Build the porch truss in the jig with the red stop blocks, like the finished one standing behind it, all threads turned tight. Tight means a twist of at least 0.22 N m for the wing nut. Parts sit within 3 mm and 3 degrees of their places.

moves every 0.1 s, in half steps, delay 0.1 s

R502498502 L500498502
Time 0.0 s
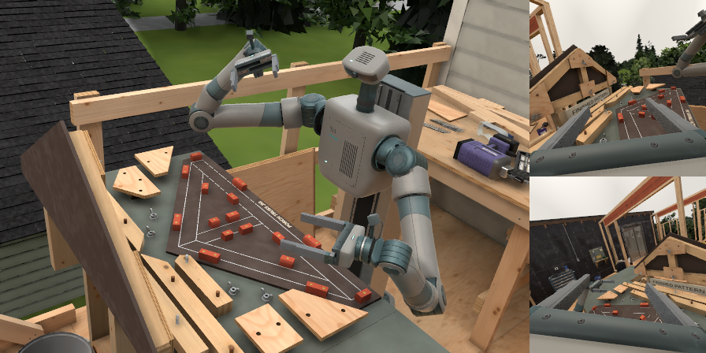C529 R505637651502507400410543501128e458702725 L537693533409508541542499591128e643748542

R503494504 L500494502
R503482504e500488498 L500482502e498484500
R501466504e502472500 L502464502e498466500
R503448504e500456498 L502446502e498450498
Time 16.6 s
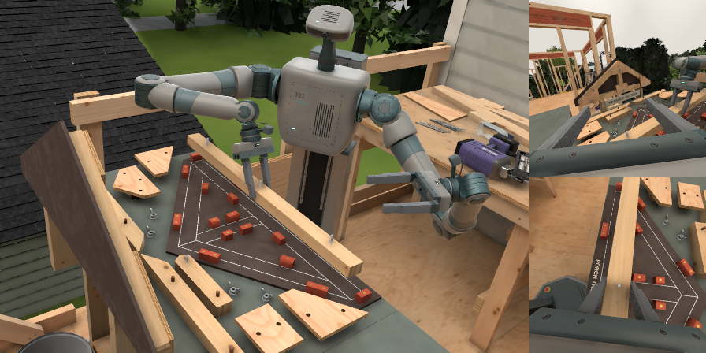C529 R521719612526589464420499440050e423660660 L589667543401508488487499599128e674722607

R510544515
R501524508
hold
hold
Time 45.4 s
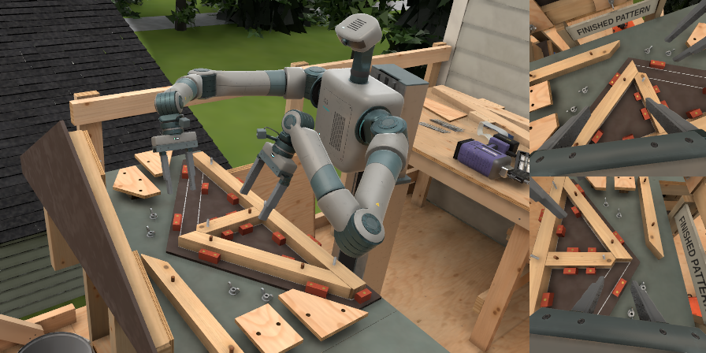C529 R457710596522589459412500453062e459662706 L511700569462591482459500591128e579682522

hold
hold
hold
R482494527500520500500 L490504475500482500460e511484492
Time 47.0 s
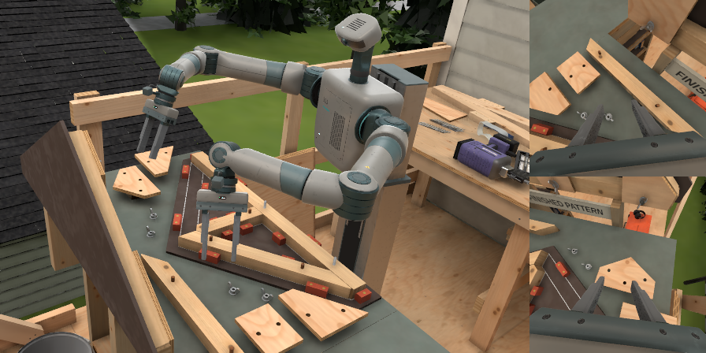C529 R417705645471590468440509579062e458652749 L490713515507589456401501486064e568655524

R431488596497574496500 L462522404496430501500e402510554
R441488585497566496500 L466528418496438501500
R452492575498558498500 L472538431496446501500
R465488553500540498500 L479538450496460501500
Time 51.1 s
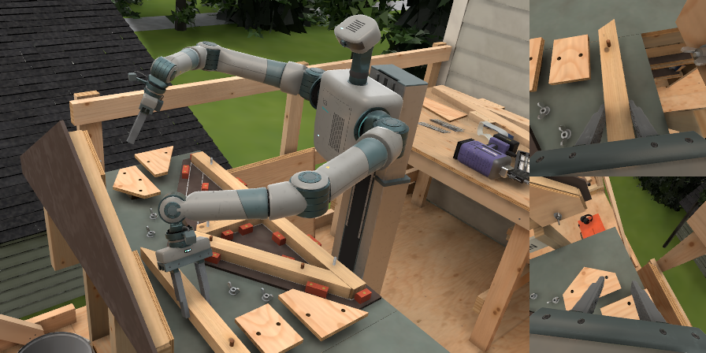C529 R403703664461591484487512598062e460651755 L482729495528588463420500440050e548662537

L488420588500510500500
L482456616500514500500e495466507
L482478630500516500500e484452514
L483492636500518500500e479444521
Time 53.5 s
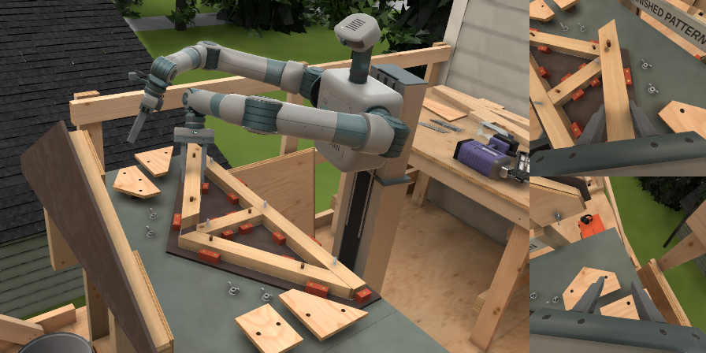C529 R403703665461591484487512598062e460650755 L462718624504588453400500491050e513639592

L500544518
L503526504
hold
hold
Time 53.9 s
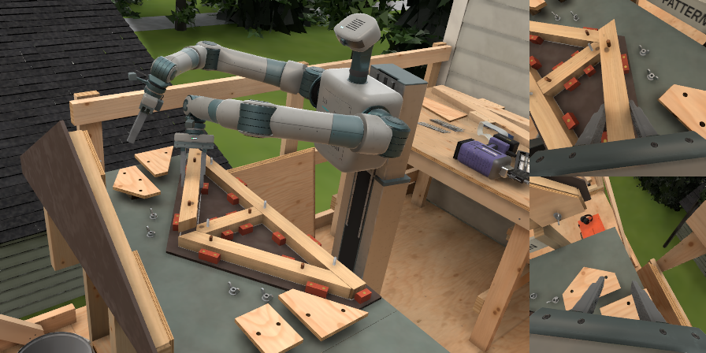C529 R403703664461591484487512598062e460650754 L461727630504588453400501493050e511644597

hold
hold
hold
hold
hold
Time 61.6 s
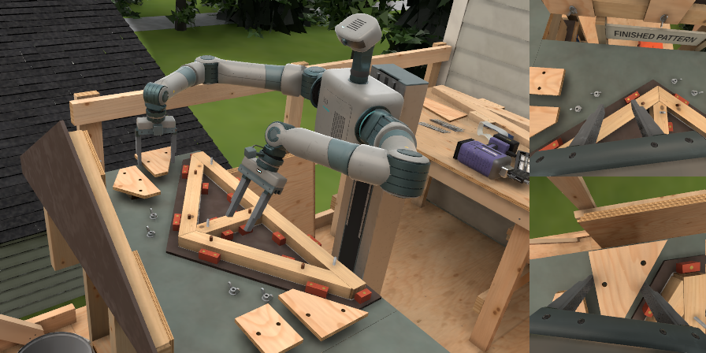C529 R422733679500600500594500535109e459665755 L502703550464591477427489567062e597636518

R502498502
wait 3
R502466502
R504434501500494500500
R514408500500472500500
R528410500500448500500
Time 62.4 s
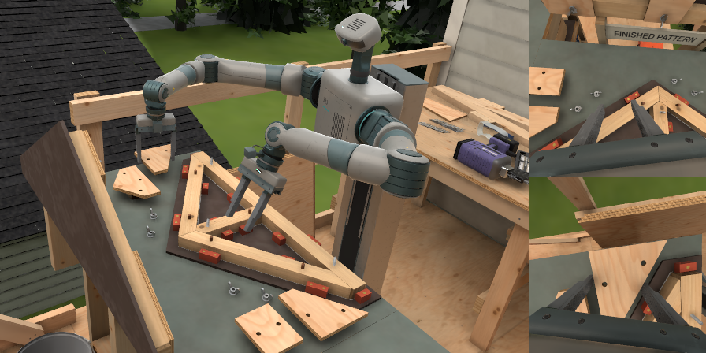C529 R422729679500600500594500535109e459663756 L502703550465591477427489567062e597636518

R540436500500424500500
R547466502500412500500
R549490503502406498500e504492512
R549496501500404498500 L500498502
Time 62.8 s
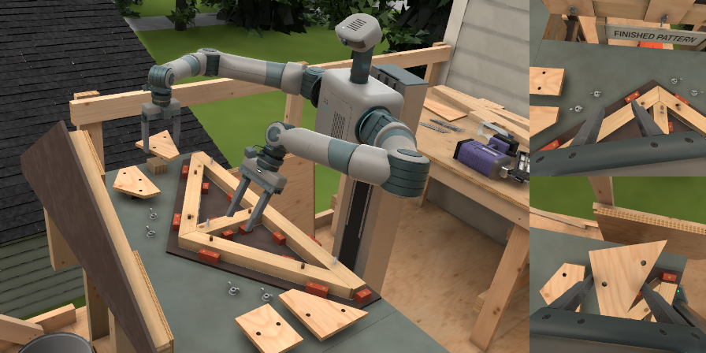C529 R429717679500600500568500574109e460658758 L502703550464591477427488567062e597636518

R549498501500404500500
R549498501500404500500
R549498501500404500500
R549498501500404498500
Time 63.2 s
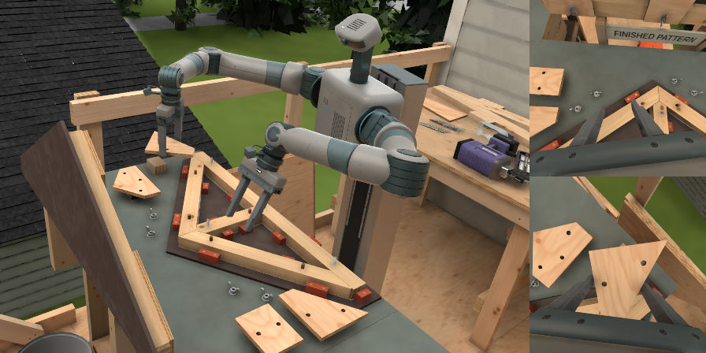C529 R437717679500600500516500599109e461658760 L502703550465591477427489567062e597636518

R549498501500404500500
R549498501500404500500
R549498501500404500500
R549498501500404500500e500500502
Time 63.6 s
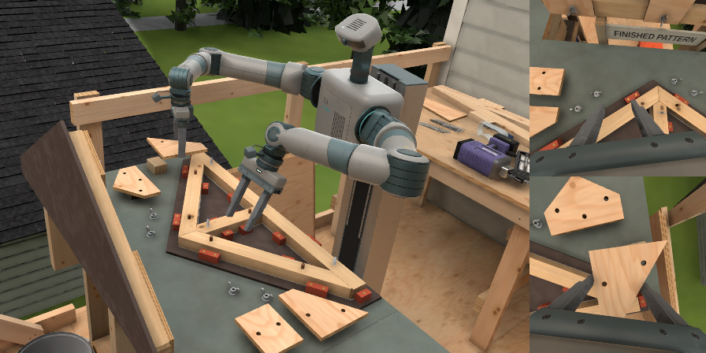C529 R445717679500600500458500591109e461659762 L502703550465591477427489567062e597636518

R549498503500404500500e502496502
R549498503500404500500
R551498503502402498500
R549494501500402500500
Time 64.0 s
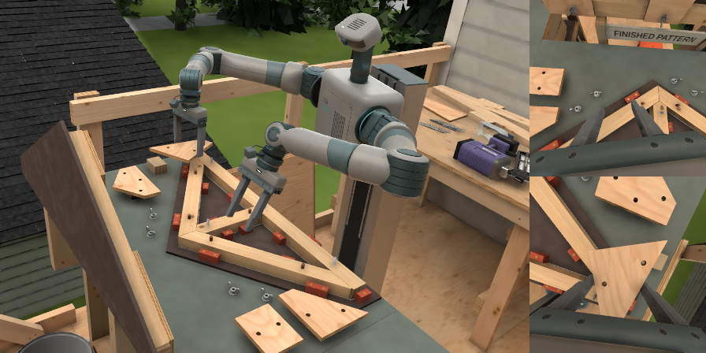C529 R453717679499600500415499552109e462658763 L502703550465591477427489567062e597636518

R548496499500404500500
R549500501500406500500
R545506502500414498500
R539514503500426498500e499506496
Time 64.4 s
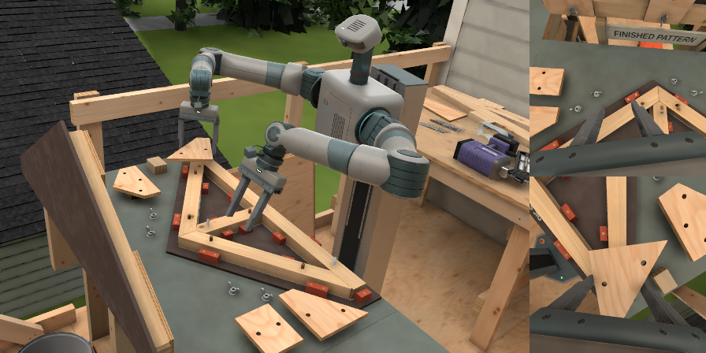C529 R461717679499600500400499497109e462659763 L502703550464591477427488567062e597636518

R527524502500448500500
R516528502500468500500
R510522501
R504510501500494500500
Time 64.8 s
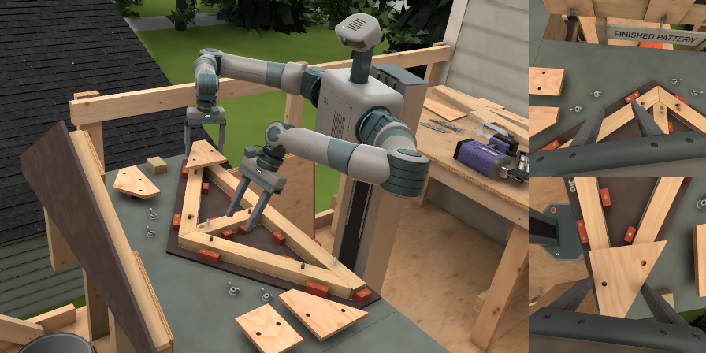C529 R466721679500600500406500467109e462661764 L502703550465591477427489567062e597636518

hold
hold
hold
R500506502500498500500
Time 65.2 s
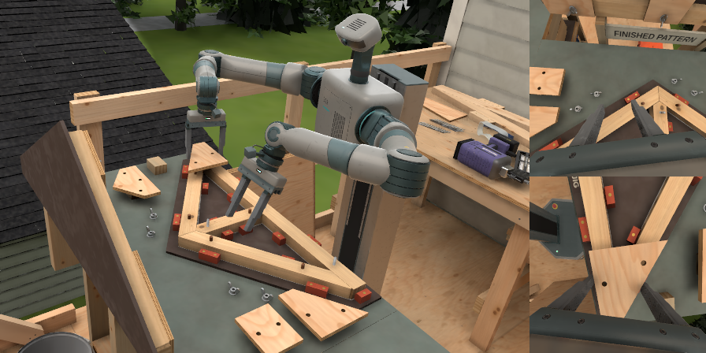C529 R466722679500600500406500465109e462662764 L502703550465591477427489567062e597636518

R498514502500494498500
R500520502
R500522502500496500500
R502522502
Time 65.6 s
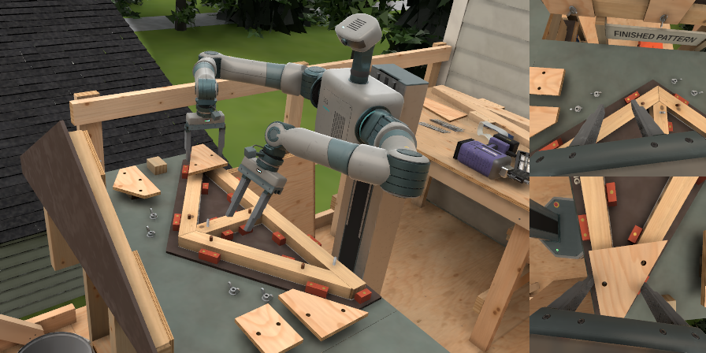C529 R465725679501600500407501463109e462663764 L502703550464591477427489567062e597636518

R502524502
R502524502
R502522502
R500514502
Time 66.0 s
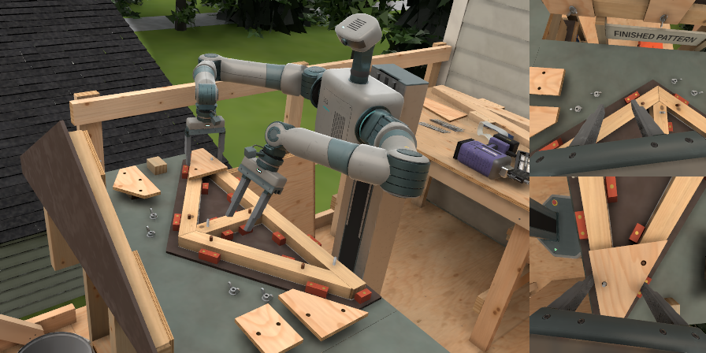C529 R465730679500600500407500462109e462666764 L502703550464591477427489567062e597636518

hold
hold
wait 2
R502500500500500500518
hold
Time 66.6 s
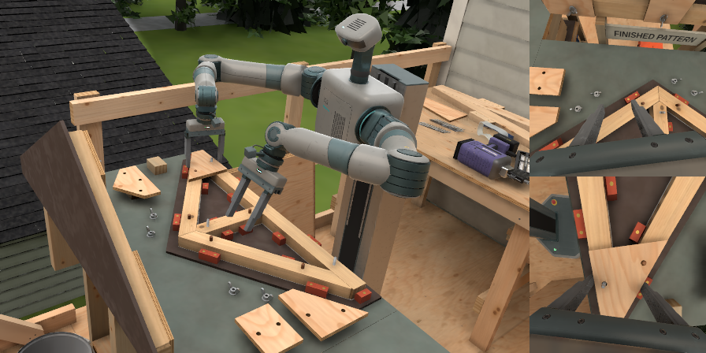C529 R465731679500600500407500462109e462666764 L502703550464591477427488567062e597636518

hold
hold
hold
hold
R500470500
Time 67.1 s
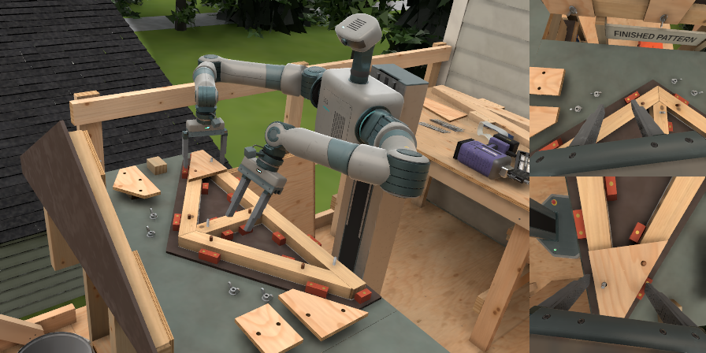C529 R465731679500600500407500462127e462667764 L502703550465591477427489567062e597636518

R494440497498500502500
R469418482493500511500
R445416465489500520500
R418432447484502529500
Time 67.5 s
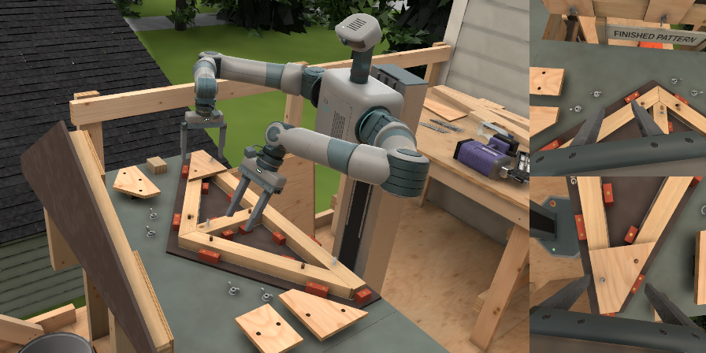C529 R461720676495600497407494462127e461661763 L502703550464591477427489567062e597636518

R398452437482502533500e492480471
R390470433484502529500e489490465
R387480431487502524500e488494455 Le496500501
R391490430
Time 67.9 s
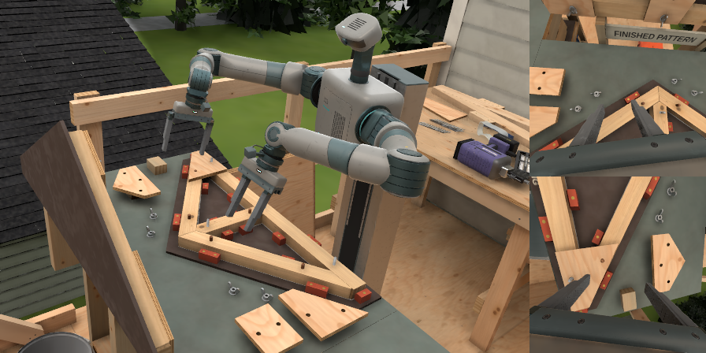C529 R442713665479597488409476465127e460658757 L502703550464591477427489567062e596635518

R392500432497502506500
R396506434503502495500
R400514437508502487500
R411520444511502480500
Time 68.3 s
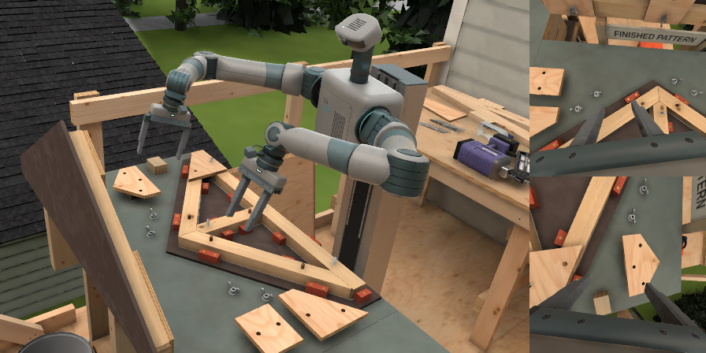C529 R426713654479597489409476466127e458658747 L502703550464591477427489567062e597636518

R420524450513502476500
R431530457513502476500
R442540464511500478500
R458546474510500483500
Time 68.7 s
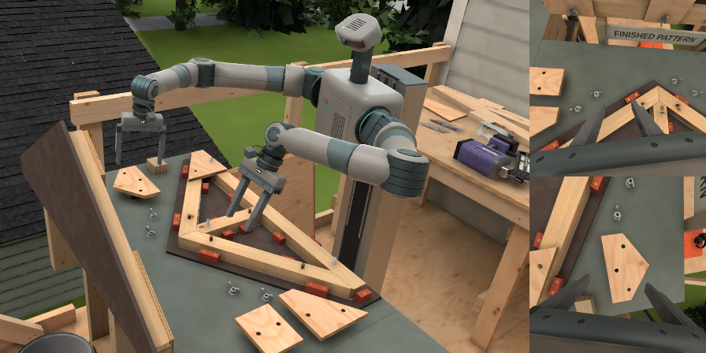C529 R412718645493600497406493465127e456658726 L502703550465591477427489567062e597636518

R476546487
R489536495
R496520501500500500500
hold
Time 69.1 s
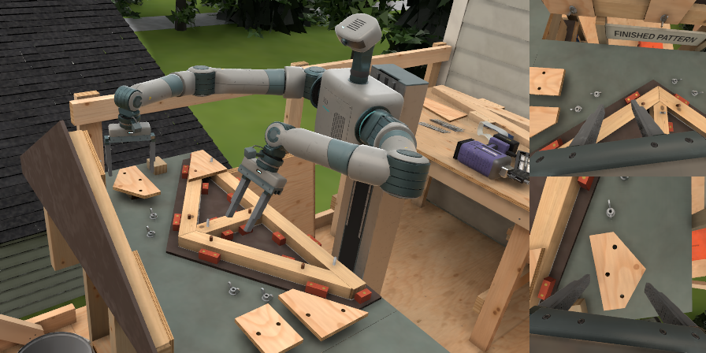C529 R407725642500600500406500465127e458661712 L502703550465591477427488567062e597636518

hold
R503500504
hold
hold
R503516504
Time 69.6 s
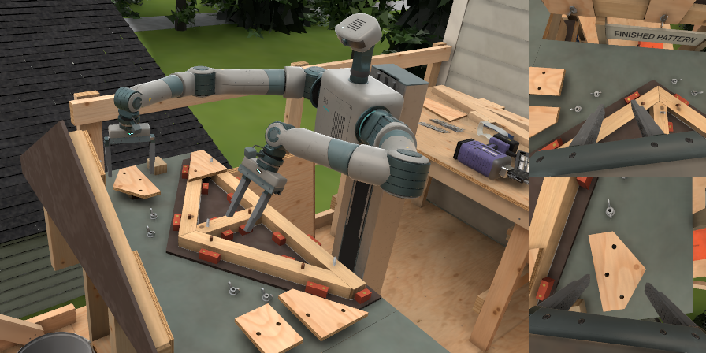C529 R407726642500600500406500465127e458662711 L502703550464591477427488567062e597636518

R502532502
R502540502
R502536502
hold
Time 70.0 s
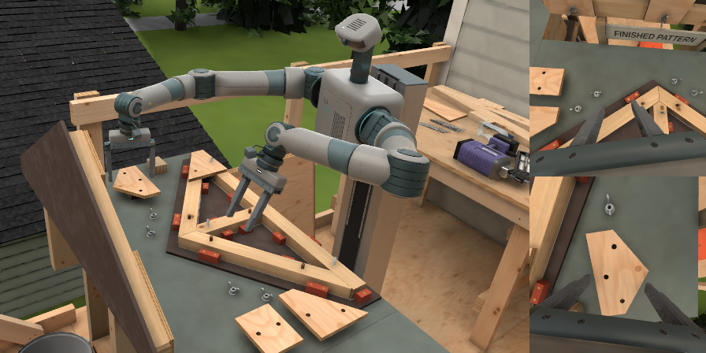C529 R407731642500600500406500465127e458664711 L502703550464591477427488567062e597636518

R503508504
hold
R502500502500500500460
R502500502500500500460
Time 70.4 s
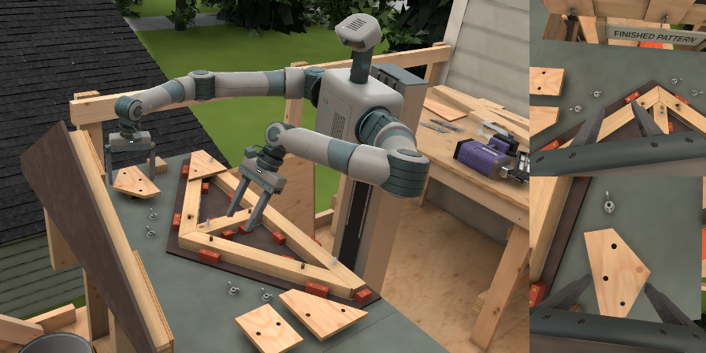C529 R407733642500600500406500465113e458666711 L502703550464591477427488567062e597636518

R502500502500500500460
R502500502500500500490
R502500502500500500490
R502500502500500500490
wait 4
R502468502
R506436499
